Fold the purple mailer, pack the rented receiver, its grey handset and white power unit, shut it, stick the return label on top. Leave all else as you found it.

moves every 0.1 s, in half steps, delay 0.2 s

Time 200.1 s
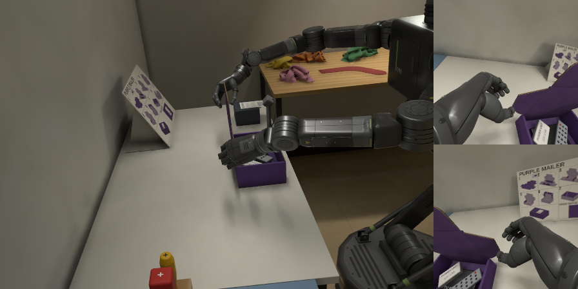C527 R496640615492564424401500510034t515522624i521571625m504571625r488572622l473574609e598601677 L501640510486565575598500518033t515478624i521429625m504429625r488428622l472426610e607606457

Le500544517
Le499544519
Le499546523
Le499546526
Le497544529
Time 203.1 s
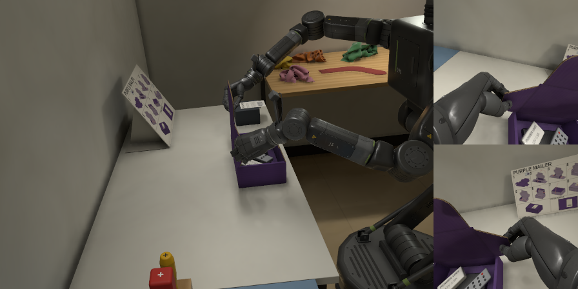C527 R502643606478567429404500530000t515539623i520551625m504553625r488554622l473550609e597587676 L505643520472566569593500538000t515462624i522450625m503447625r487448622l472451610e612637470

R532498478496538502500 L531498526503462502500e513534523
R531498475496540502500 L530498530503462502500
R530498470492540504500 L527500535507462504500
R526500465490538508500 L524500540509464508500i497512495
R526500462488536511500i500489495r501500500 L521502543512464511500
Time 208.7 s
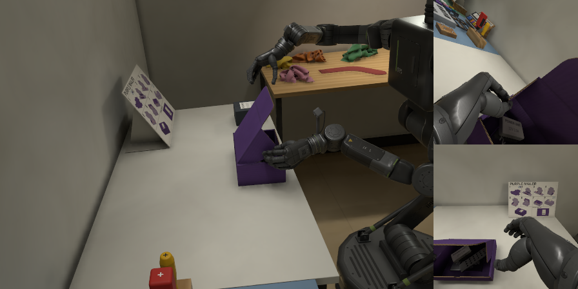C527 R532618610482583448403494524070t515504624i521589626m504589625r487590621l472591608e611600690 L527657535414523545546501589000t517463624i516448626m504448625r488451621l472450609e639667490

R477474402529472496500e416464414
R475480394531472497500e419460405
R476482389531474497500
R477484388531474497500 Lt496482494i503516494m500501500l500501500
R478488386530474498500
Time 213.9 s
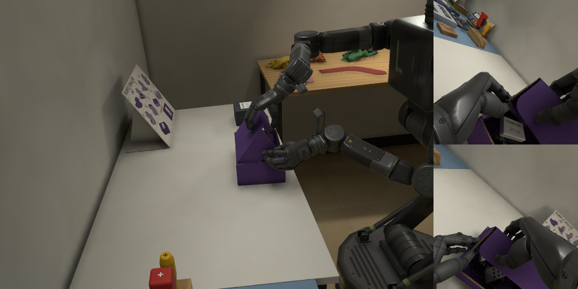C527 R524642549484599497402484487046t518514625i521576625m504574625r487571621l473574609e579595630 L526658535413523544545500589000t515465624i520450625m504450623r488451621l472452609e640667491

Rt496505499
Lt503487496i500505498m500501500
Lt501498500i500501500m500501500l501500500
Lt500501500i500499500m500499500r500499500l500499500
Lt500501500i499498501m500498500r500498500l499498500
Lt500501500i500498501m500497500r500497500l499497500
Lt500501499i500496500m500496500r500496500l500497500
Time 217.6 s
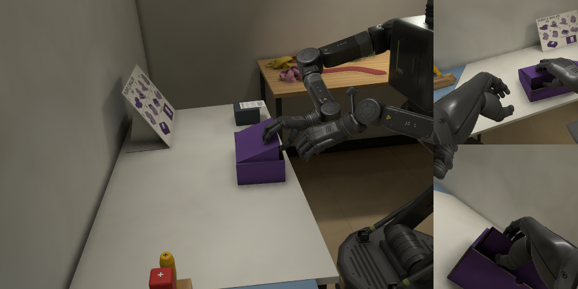C527 R533658550432573492427432491044t517515624i521575625m504573625r487570622l473571609e582614632 L558645511482589543598517506026t515474624i521432626m504433625r488432622l473430609e646612436

Rt499507499i500498499 L527494496471530497500
Rt499506499 L527494496472530498500
Rt499505499 L527494496472528498500
Ri500498500m500497499 L527496496472528498500
Rt499507499 L527494496472530498500
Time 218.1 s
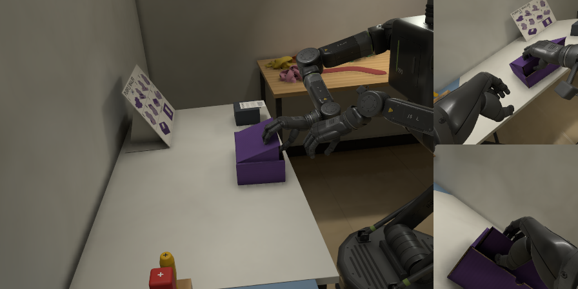C527 R533658550432573492427432491044t517515624i521575625m504574626r487570622l473571609e582614632 L565645508492597521596513475026t515474624i521432626m504433625r488432622l473430609e647607435

Ri500497500 L527496496472530498500
Rt500508500m500496500l500499500 L524496497475524498500
L514496500484514499500
Rm500496499
Rt499506499 L501498503
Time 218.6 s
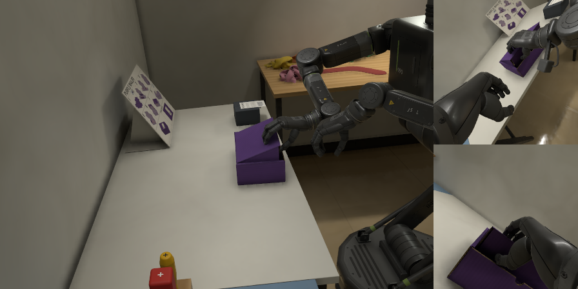C527 R533658550432573492427432491043t517516625i521574625m504573626r487570622l473570609e582614632 L571644506496600502588505454026t515474624i521432626m504433625r488432622l473430609e645606435

Rt499504499i500498500
Rt499503499i500499500m500497499
Rt499503500
Rm500498500 L502498504
Rt500506500 L501498506
hold
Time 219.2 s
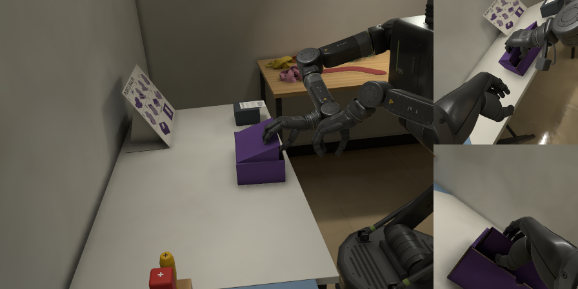C527 R533658550432573492427432491044t517514624i521574625m504573625r487570622l473570609e582614632 L571644506496600502588504453026t515474624i521432626m504433625r488432622l473430609e645606435

Rt500505499m500497499
hold
Rt499504500
Rt499503500m500498500
R502496504501502488500t500502500i500499500m500499500r500499500
R502492504502504472500t500500499i500501500m500501500r500501500e495478504
R504488505503504463500t500499500i500501500m500501500r500501500l500501500e494470506
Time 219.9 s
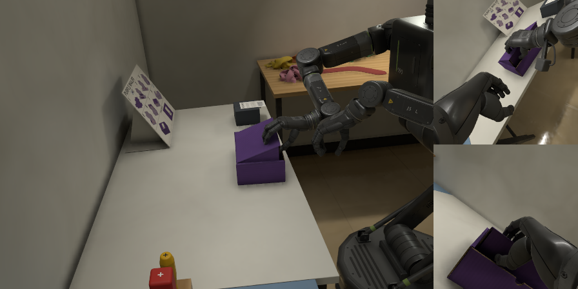C527 R533658550432573492427432491044t517514625i521574625m504573625r487570622l473570609e582614632 L571644507496600502588504453026t515474624i521432626m504433625r488432622l473430609e645606435

R505486503504504462500i500502500m500502500r500502500l500503500e492468504
R505486503504502462500t499500500i500502500m500502500r500502500l500504500e493472503
R506488502504502459500t499499500i500505500m500504500r500505500l500506500e494474501
R509492501502502461500t499498500i500506500m500507499r500510499l500509500
R512496503504504462500t499500500i499506500m500506499l500508500
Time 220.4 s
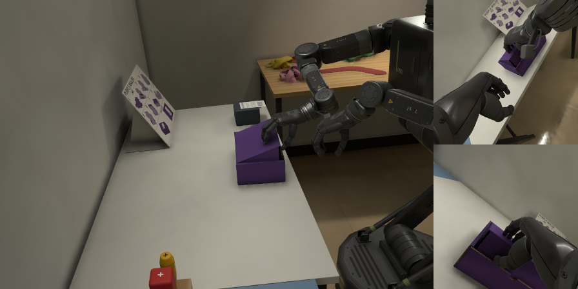C527 R535657551454589496411454492050t517512624i521577625m505577626r487573622l473573609e581608633 L571644507496600502588504453026t515474624i521432626m504433625r488432622l473430609e645606435

R517512504503502466500t499501500i499503500m499504499l500507500
R521526505503500471500t499501500r500502500l500504500
R520538506500500478500i500498500m499498500
R517536507499500487500i500497500m500496500
R511530505500500493500m500495500
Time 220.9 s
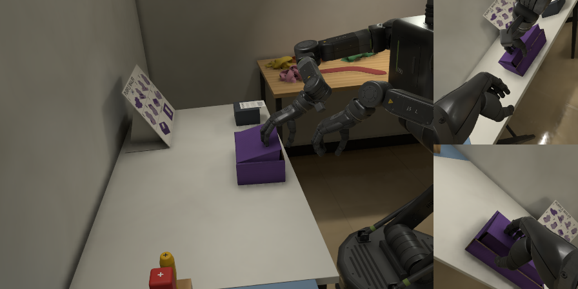C527 R539659551485599499401485492060t516511624i521585625m504587625r487583621l473584610e581607633 L571644507496600502588504453026t515474624i521432626m504433625r488432622l473430609e645606435

R506522502i500497500m500495500e501506496 L503496502
R502514501m500495500
R503504502
R503474514m500496500
R503436528
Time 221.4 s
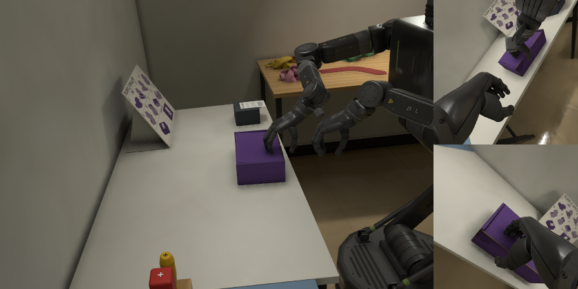C527 R541664552489599499401489492057t515511624i521582625m503584625r487583621l473584610e581609633 L571644507496600502588504453026t515474624i521432626m504433625r488432622l473430609e645606435

R504414551500496500500e500450553
R516426569500492500500i500501500m500501500e509456573
R527452588501486498500m500502500e521468598
R536472601499482497500e534478614
R538484608499480497500
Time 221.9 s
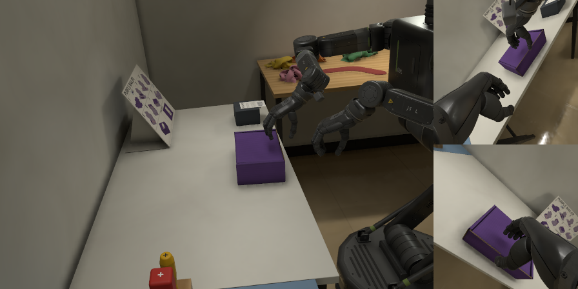C527 R542652560489599499401489490055t515511624i521582625m504580625r487583621l473584610e581601643 L571644507496600502588504453026t515474624i521432626m504433625r488432622l473430609e645606435

R542490610502478497500
R542488610502478497500
R542488610502478497500
R540488612499478497500e597482611
R540490609499480497500e605478605
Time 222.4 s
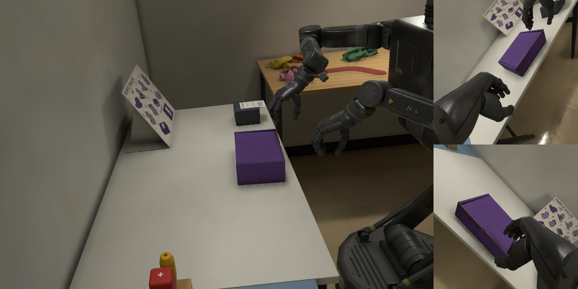C527 R551648585491600498404491473056t515511624i521582625m504582625r487583621l473584610e594598671 L571644507496600502588504453026t515474624i521432626m504433625r488432622l473430609e645606435

R540490609499480497500
R542490610501478496500
R539488611502478497500
R538488605501480498500
R527492574501486498500
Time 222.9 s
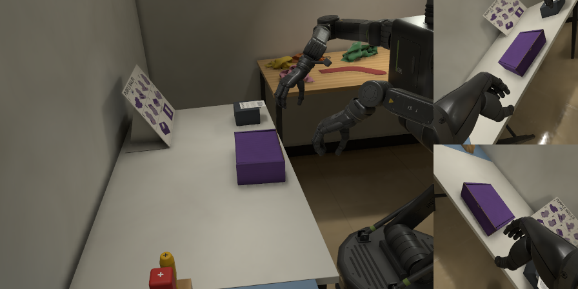C527 R561646612494600497410493456056t515511624i521582625m504582625r487583621l473584610e620594696 L571644507496600502588504453026t515474624i521432626m504433625r488432622l473430609e645606435

R513496535
hold
R498500499
hold
R499502509498502503500t500505500i500496500m500496501r500496500l500497500
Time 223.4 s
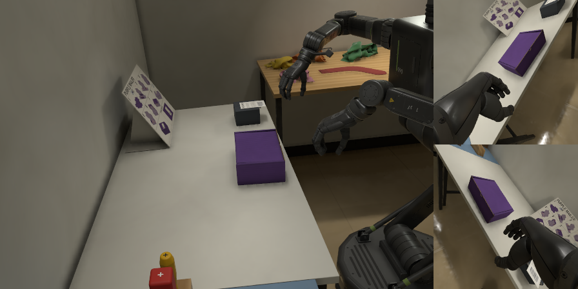C527 R567644627495600497415494447056t515511624i521582625m504582625r487583621l473584610e638593704 L571644507496600502588504453026t515474624i521432626m504433625r488432622l473430609e645606435

R493512532493508517500t500510500i500490500m500490501r500490500l500491500
R491524552491514528500t500512500i500488500m500488500r500488500l500490500
R492528562491518535500t500503500i500499500m500499500r500494500l500494500
R490528561491518535500t500513498i500494499m501497499r500495500l500495500
R489526555490516532500t499501500i500497500m500497500l500499500
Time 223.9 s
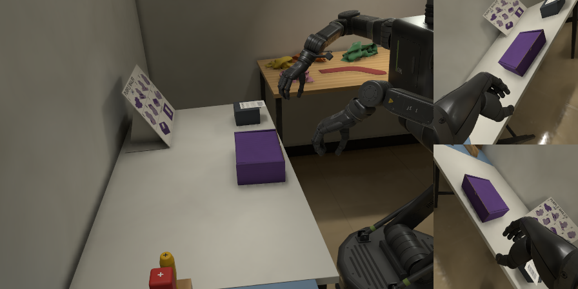C527 R565646632485599494414484452040t515519625i521574625m504574626r487574622l473577610e645594705 L571644507496600502588504453026t515474624i521432626m504433625r488432622l473430609e645606435

R490524551490514529500t500503500m500495500l500498500 L498500499
R491522545491512528500t501509498i500494499m500496499
R493520543492512526500t500499500i500499500m500499500l499500500
R492518540493512524500t500498500i500501500l500499500
R491520542493512524500
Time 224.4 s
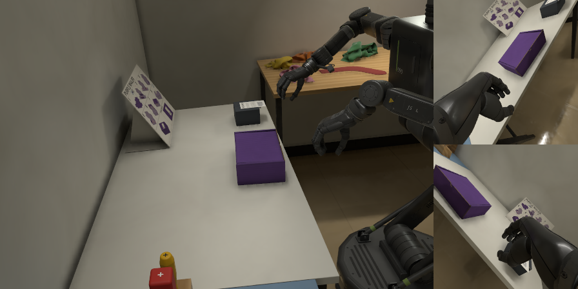C527 R562652645459591490416458466028t515526624i521569625m504569625r487570622l473573610e658593707 L571644507496600502588504453026t515474624i521432626m504433625r488432622l473430609e645606435

R491520542492512526500
R489522545493514529500
R486524549492516530500
R486528553489516534500
R486530556488516535500
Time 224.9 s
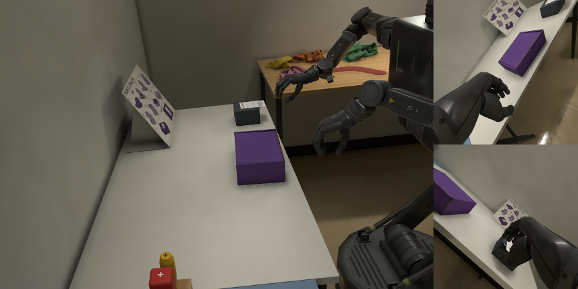C527 R559657656440579490424439477030t515524624i521570625m504569625r487570622l473572610e660594707 L571644507496600502588504453026t515474624i521432626m504433625r488432622l473430609e645606435

R488530557488516535500
R486530556490518537500
R487528552490516532500e441538487
R490518532494510520500e465528491
Re491516496
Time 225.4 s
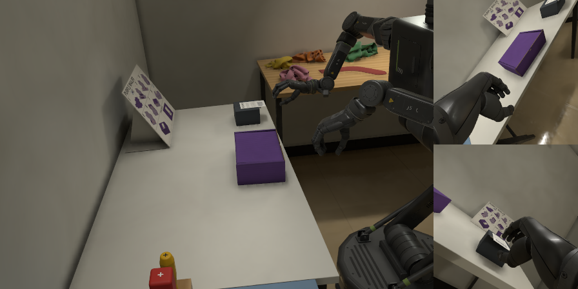C527 R556664670418558494443418493030t515524624i521570625m504569625r487570622l473572610e649598706 L571644507496600502588504453026t515474624i521432626m504433625r488432622l473430609e645606435

R499498502501502503500
hold
hold
R496500499
R477504499
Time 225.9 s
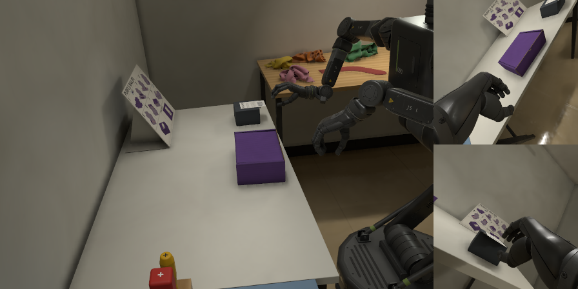C527 R555666674413549496451413498030t515524624i521570625m504569625r487570622l473572610e645602705 L571644507496600502588504453026t515474624i521432626m504433625r488432622l473430609e645606435

R456510497
R445510496
R445506496
R446500498
R452498496
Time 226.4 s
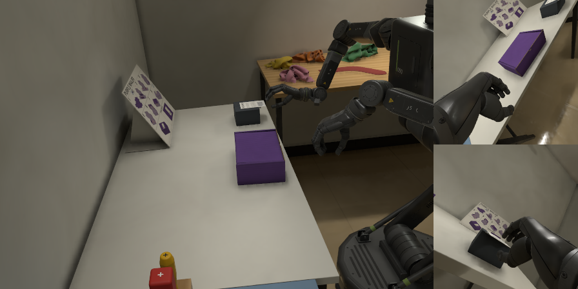C527 R545668674413549496451413498030t515524624i521570625m504569625r487570622l473572610e638605703 L571644507496600502588504453026t515474624i521432626m504433625r488432622l473430609e645606435

R468498498
hold
hold
hold
hold
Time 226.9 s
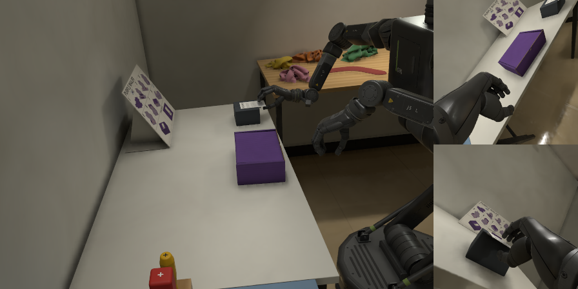C527 R538668674413549496451413498030t515524624i521570625m504569625r487570622l473572610e635607701 L571644507496600502588504453026t515474624i521432626m504433625r488432622l473430609e645606435

hold
Rt500504500i500496500m500495500r500495500l500496500
hold
Ri500496500m500495500r500495500l500496500
Rt500503500i500496500m500495500r500495500l500495500
Rt500503500i500496500m500495500r500495500l500495500
Ri500496500m500495500r500495500l500494500
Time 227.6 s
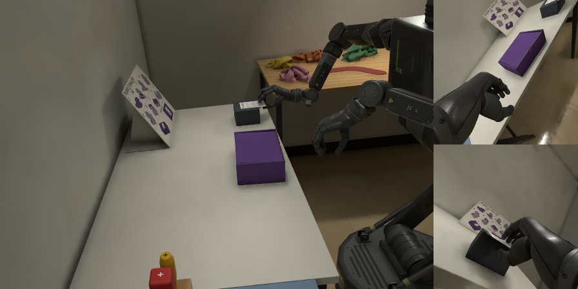C527 R538668674413549496451413498021t515528624i521565625m504563625r487564622l473567610e635607701 L571644507496600502588504453026t515474624i521432626m504433625r488432622l473430609e645606435

Rt500503500i500495500m500495500r500495500l500494500
Rt500503500i500495500m500495500r500495500l499494500
Rt500503500i500495500m500497500r500495500l500494499
Rt500504500i500495500m500500499r500495500l500494499
Ri500495500r500495500l500495500
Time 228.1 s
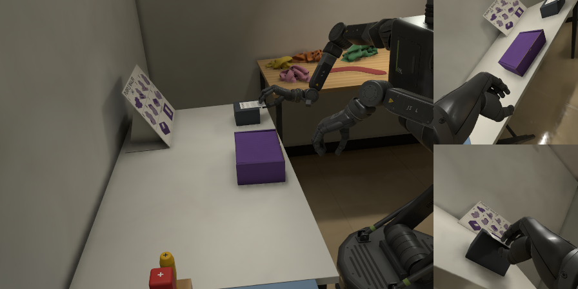C527 R538668674413549496451413498011t515532624i521559625m504558626r487557622l472559610e635607701 L571644507496600502588504453026t515474624i521432626m504433625r488432622l473430609e645606435

Rt499504500i500500499r500499500
Rt499504500i500500499
Rt500504500
Rt500504500i500501500
Rt500504500
Rt500504500
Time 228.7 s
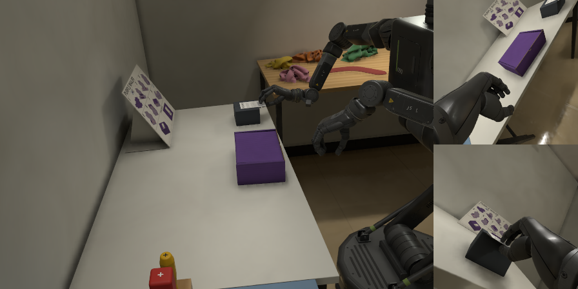C527 R538668674413549496451413498004t515538624i521557625m504558625r487555622l472553610e635607701 L571644507496600502588504453026t515474624i521432626m504433625r488432622l473430609e645606435

Rt501506498i500497499m500499500r501497499l500502500
Rt502519492i499489496m501495498r501495498
Rt504531484i499482493m501491496r501493497
R500492500t505532482i499481491m501490495
R500478500m500490495r501492497
R503462499t504529483i499481491
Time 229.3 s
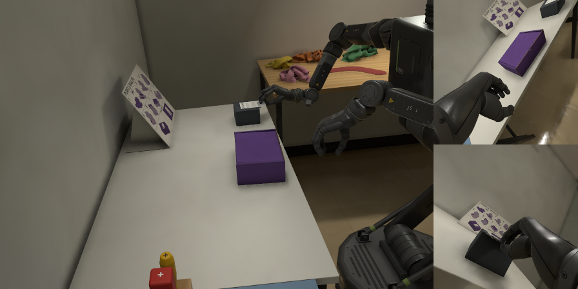C527 R539668674413549496451413498000t515543623i520556625m504557625r487555622l473555610e635607701 L571644507496600502588504453026t515474624i521432626m504433625r488432622l473430609e645606435

R506448499t504528484i499482492m500491496
R510432499
R509416501t504526485i499481491r500499500
R507404500
R506402499t505524486i502479490m501490495r500502501
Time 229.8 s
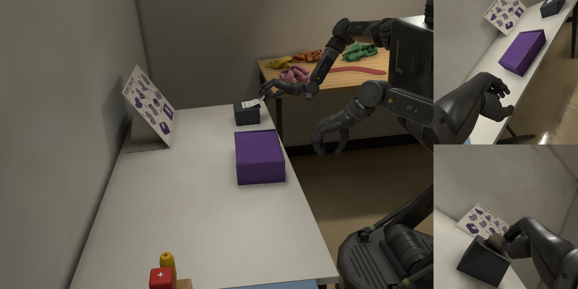C527 R539659674413550496450413498000t515547621i519557625m504556624r488548620l473555610e641602704 L571644507496600502588504453026t515474624i521432626m504433625r488432622l473430609e645606435

R504422498
R503456499
hold
Rt502524487r500499499l500499500
R498500499
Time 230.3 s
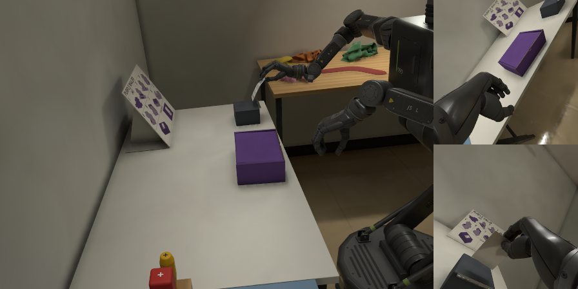C527 R541639674413550496450413498000t516548621i521557625m504556624r488549621l473555610e653596706 L571644507496600502588504453026t515474624i521432626m504433625r488432622l473430609e645606435

hold
hold
B504499500
B515496501
B526493502
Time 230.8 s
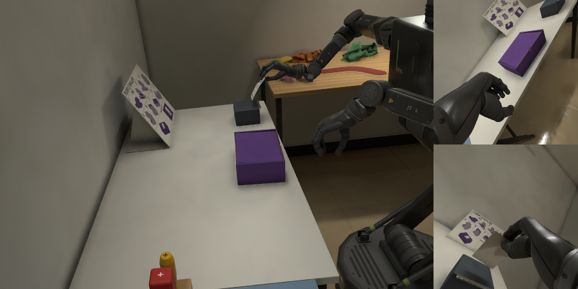C527 R541639674413549496451413498000t516548622i521557625m504556624r488548620l473554610e652596707 L571644507496600502588504453026t515474624i521432626m504433625r488432622l473430609e645606435

Rt502523488 B529492503
B521495502
hold
hold
hold
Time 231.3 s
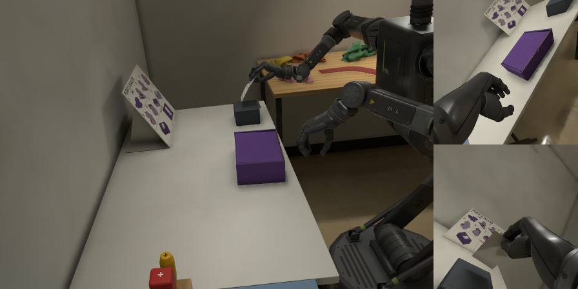C527 R527641676414550496450413498000t516547622i521557625m504556624r488548620l473554610e640596709 L559645509497600502589504454026t515474624i521432626m504433625r488432622l473430609e635606437

hold
hold
Rt501522488m501489494
hold
hold
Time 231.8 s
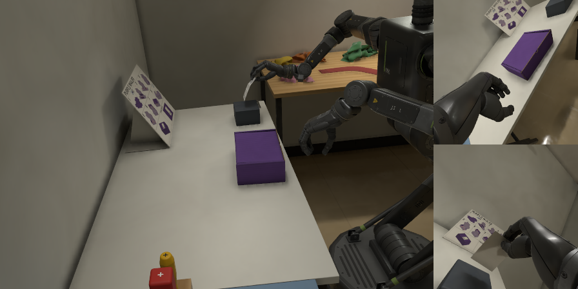C527 R529639675413549496451413498000t516547622i521557625m504556624r488548620l473554610e641596709 L561644509496600502589505454026t515474624i521432626m504433625r488432622l473430609e635606437

hold
hold
hold
R495500453 L471500514501514498500t500495500i500507499m500505500r500506500l500505500
R493500406500502500500 L442500529501528496500t500490500m500510500
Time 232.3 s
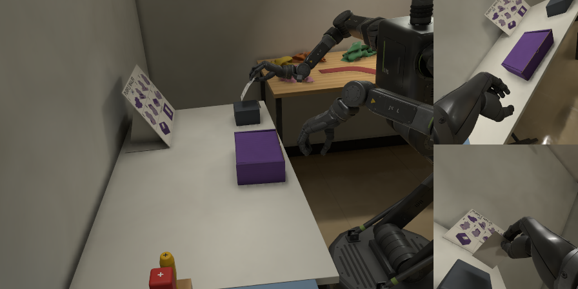C527 R529639675413549496451413498000t516547622i521556625m505556624r488548620l473554610e641596709 L561644509496600502589504454026t515474624i521432626m504433625r488432622l473430609e635606437

R491502373 L424500538502538494500t500495500i500506500m500506501r500506500l500505500
R489502377501504498500 L422500537502538494500t500496500i500504500m500504500r500506500l500505500
R491502378t500521489i499478490 L427500537503538495500t500501500i499500500m501500500l500505500
R493498377500502500500e408532465 L428498538503538495500t501492498i499503499m500503499
R495498378500502500500e402530456 L428498538502538497500t500499500i500502500m500502500l500501500
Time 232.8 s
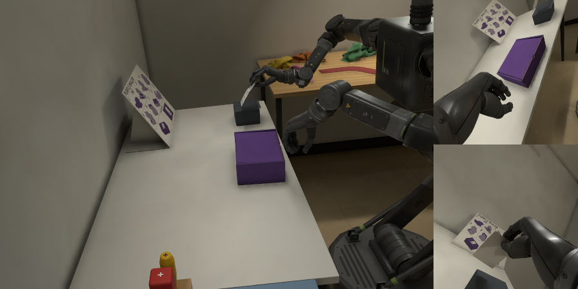C527 R528640655413550497450413498000t516547622i521556625m505556624r488548620l473554610e630600706 L548644515500600503577502436012t515467624i521440626m504440625r488439622l473436609e621612444

R495498378e400534445 L427498537501536496500t500495499i500503500m500501500l500501500
R493500377500502500500i500478489e401538436 L427500537501536496500t501487496i500507498m500503499
R495500376500502500500e403542425 L427498537503538495500t500499500i500501500m500501500
R495500376500502500500e408542414 L428498538502538497500t500493498i500504499m500503499
R495500378500502500500i497480490e416542407 L435498536502536497500t499507502i500498501m500499501
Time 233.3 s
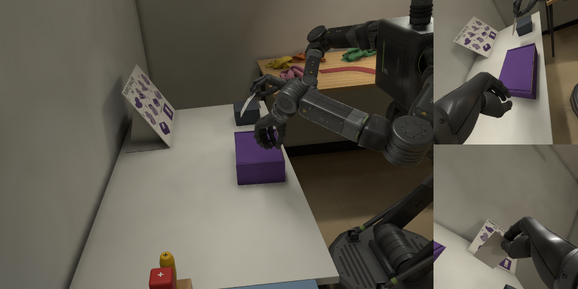C527 R525640623413550499450413500000t516547622i521556625m505556624r488548620l473554610e602610691 L529644526507600504550500414000t516457622i521445624m504444625r488442622l473440609e596615463

R495498378500502500500e423540400 L459498525501524498500
R497498380500502500500e431538395 L484498509m500498501
R497496375500502500500m499488493e437534385 Lt500503501
R498498378e448530383 L502496497
R496498377500502500500e458526380
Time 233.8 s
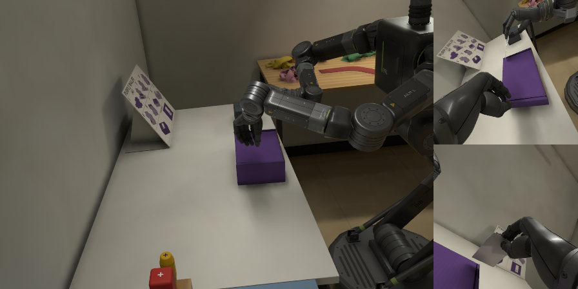C527 R524641596413550500450413500000t516547622i524555625m505556625r488548620l473554610e586618672 L518644532511599504531500405004t515463624i521443625m504443625r488442622l473440609e586613476

R495500386500502500500e468524387
R497498426e480514422
R501498469
hold
hold
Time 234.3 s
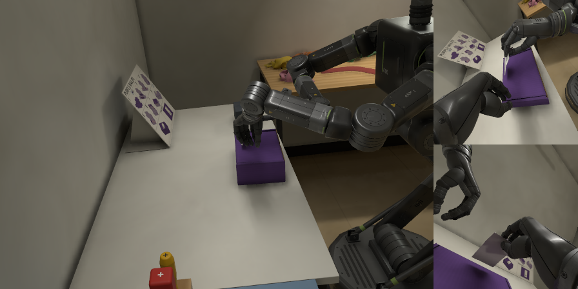C527 R522641569414550502450414501000t516546622i524555625m502556624r488548620l473554610e577624646 L518644531510599504532500405006t515464624i521443625m504443625r488442622l473440609e586613475

hold
hold
L503498499
R501496503 L504498498
R502496504t500521489i496480489
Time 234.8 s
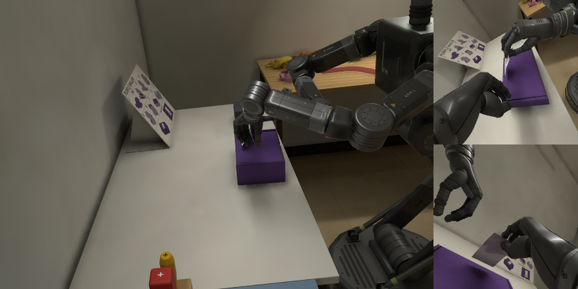C527 R522641568414550502450413501000t516546622i524555625m502556624r488548620l473554610e577624646 L518644531510599504532500405006t515464624i521443625m504443625r488442622l473440609e586613475

hold
hold
hold
R502514501t503521489i501479489m503488493
R502530501
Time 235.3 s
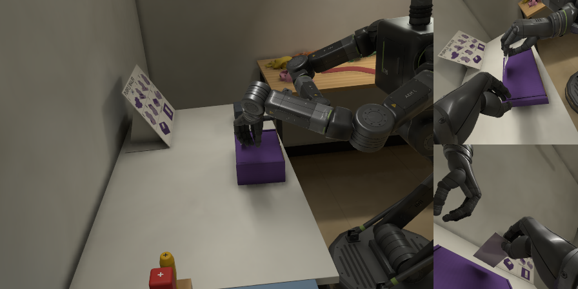C527 R522640569413550502450413501000t514546622i519555624m502555624r488548620l473554610e577624646 L518644531510599504532500405006t515464624i521443625m504443625r488442622l473440609e586613475

R507538500
R514536500
R526536501e509520494
R532536500e508520491 L502498508
R532538500e510520492 L503506543497498501500
